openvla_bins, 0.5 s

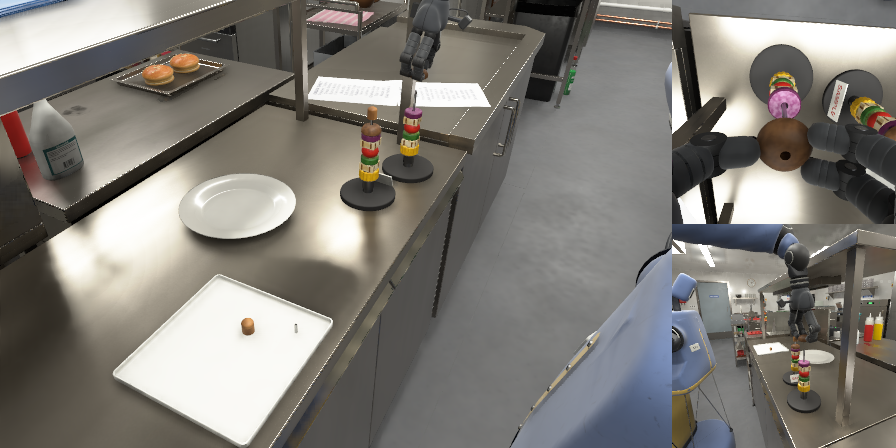R 193 -354 1198, -15 78 61, -46 49 -74, 33, tips 0 -30 158, 15 27 160, -15 25 160. Base. Camera 1552, 1 -81 -59

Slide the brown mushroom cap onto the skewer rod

123 126 131 128 129 128 30 128 128 128 128 128 128 128 128 128 128 128 128
